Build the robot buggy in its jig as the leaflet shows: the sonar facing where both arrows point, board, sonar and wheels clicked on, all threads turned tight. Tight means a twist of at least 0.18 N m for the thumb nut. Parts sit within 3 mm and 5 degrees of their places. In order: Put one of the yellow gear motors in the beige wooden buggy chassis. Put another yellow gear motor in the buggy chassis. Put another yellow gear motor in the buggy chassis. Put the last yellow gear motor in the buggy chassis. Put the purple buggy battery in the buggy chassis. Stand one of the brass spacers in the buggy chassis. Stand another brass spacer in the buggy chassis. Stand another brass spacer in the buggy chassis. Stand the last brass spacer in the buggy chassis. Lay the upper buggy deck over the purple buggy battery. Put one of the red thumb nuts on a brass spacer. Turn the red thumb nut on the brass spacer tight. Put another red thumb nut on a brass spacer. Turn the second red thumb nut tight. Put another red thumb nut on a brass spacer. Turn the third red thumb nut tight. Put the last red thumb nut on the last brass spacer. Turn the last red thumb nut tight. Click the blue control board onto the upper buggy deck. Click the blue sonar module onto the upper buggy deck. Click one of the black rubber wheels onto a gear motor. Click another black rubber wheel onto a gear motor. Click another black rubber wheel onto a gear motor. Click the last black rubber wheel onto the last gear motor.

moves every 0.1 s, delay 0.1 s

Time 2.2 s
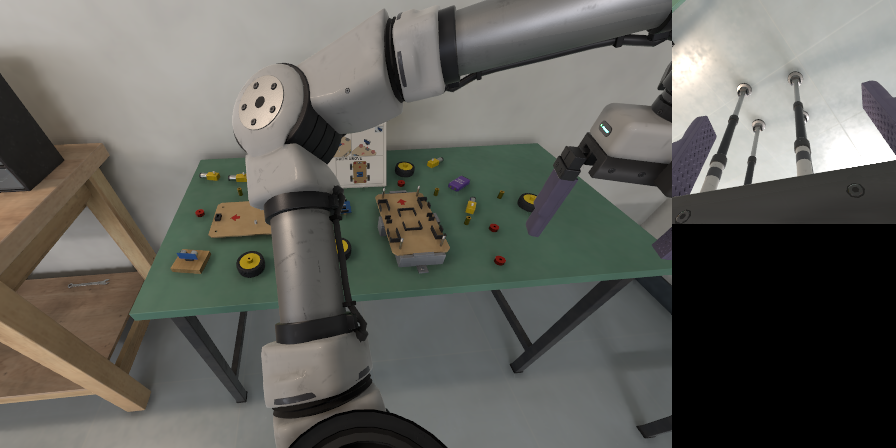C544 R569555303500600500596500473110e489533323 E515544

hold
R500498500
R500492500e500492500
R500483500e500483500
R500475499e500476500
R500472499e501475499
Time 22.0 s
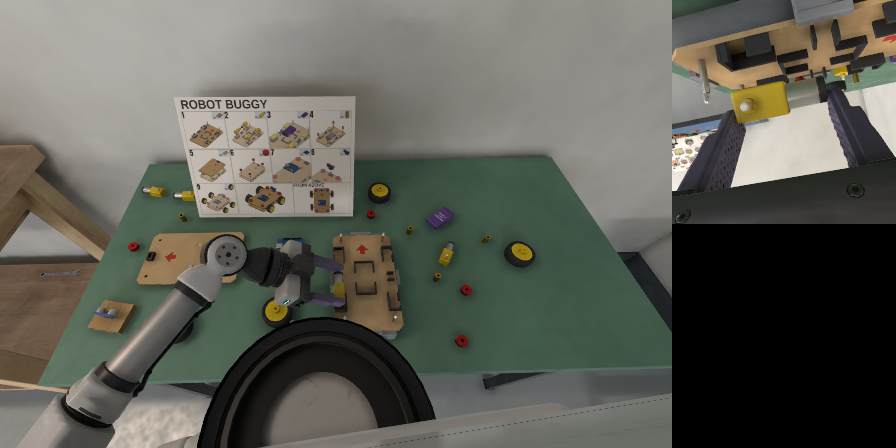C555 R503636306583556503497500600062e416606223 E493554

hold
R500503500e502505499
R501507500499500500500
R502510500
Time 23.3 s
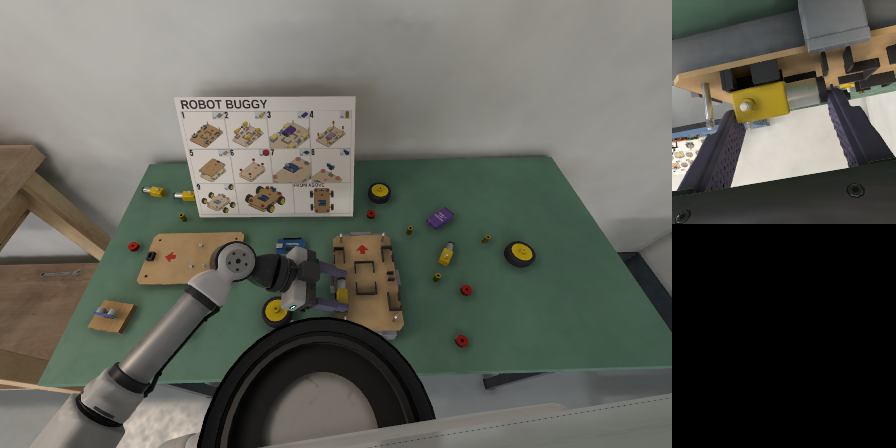C555 R505641306582557502497501600062e417608224 E493554

R499502500500500495500
R499503500500500493500
R499503500500500492500
R498503500501500491500
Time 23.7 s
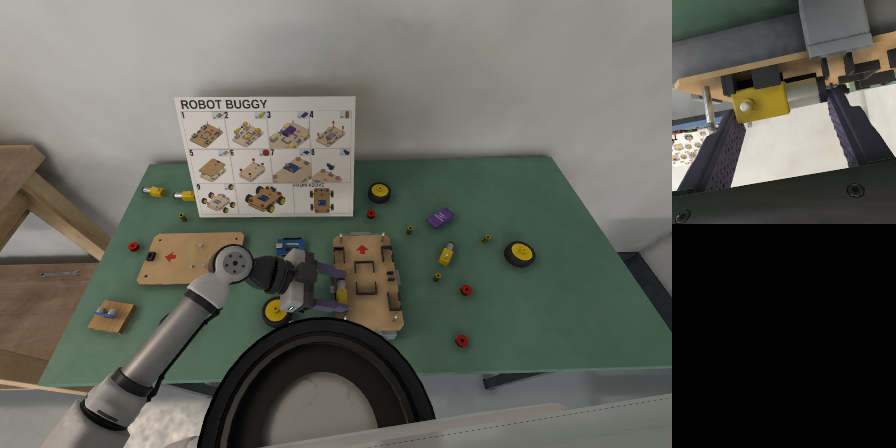C555 R505642306585552502497501600062e418611222 E493554

R498504500501500491500
R498504500500500492500
R499503500500500495500
R499502500500500497500
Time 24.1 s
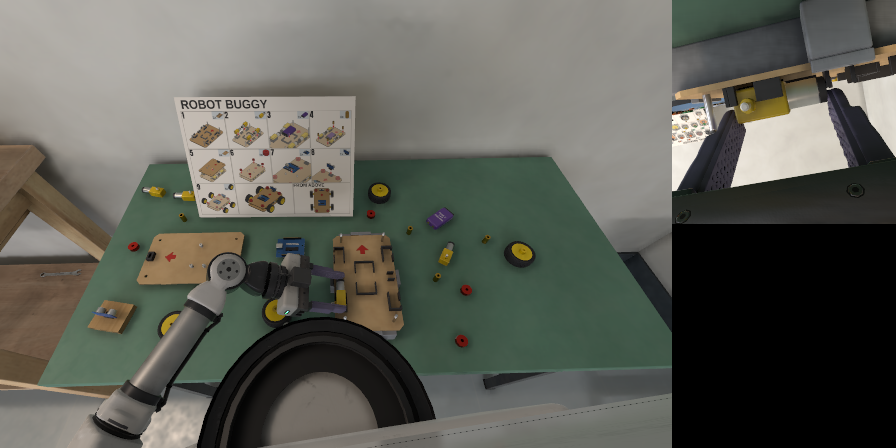C555 R504644306591541502497500600062e422616219 E493554

hold
R499501500499500500500
R499501500499500500500
hold
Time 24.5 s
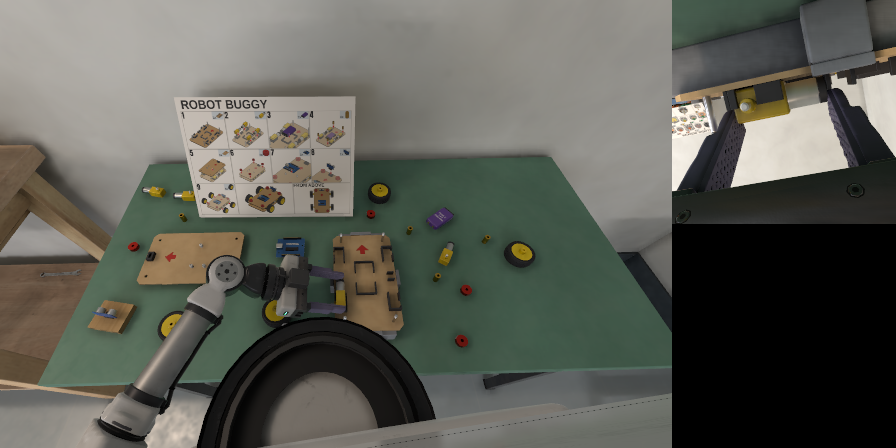C555 R504644306592538503497500600062e423618218 E493554

hold
R500501500499500501507
hold
hold
hold
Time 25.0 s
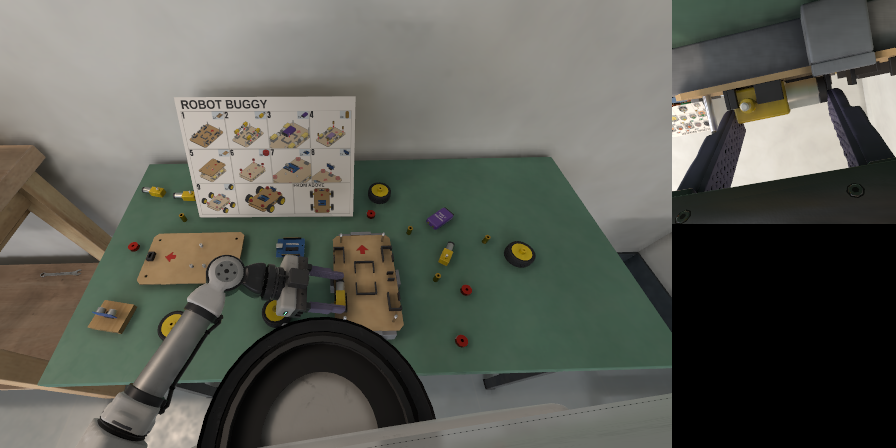C555 R504644306592538502497501600065e423618218 E493554

R499499500
R498495500
R496486500
R494476501
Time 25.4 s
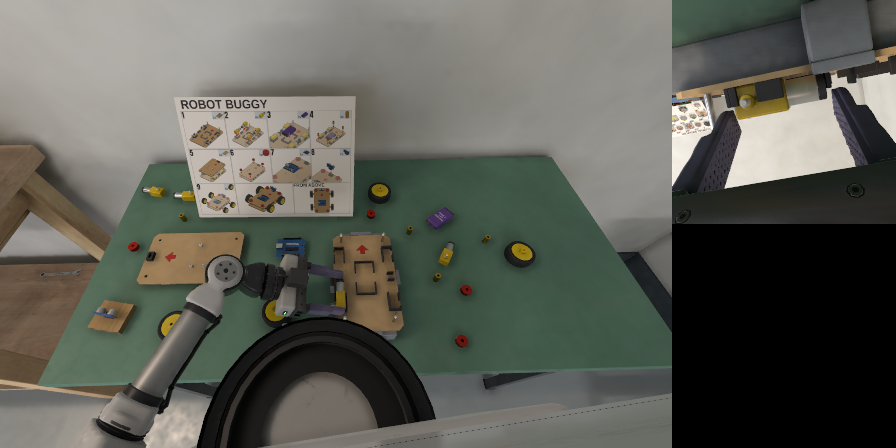C555 R504643306592538502497501600069e423617218 E493554

R497472503501501502500
R505473507501503503500
R518479514502505506500
R531485520503507509500
